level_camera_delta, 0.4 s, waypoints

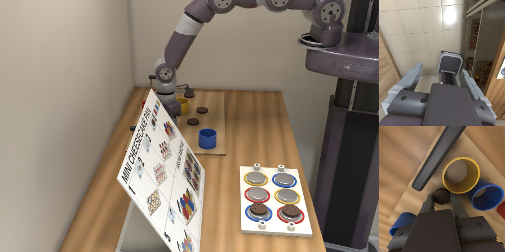R -72 705 1259, 0 100 0, -70 0 71, 42. L 660 500 827, 0 100 0, -95 0 32, 94. Base. Camera 1594, 0 47 88, 100 0 0

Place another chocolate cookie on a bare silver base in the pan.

R540480460500500500499 L501500500500500500500 B500500500
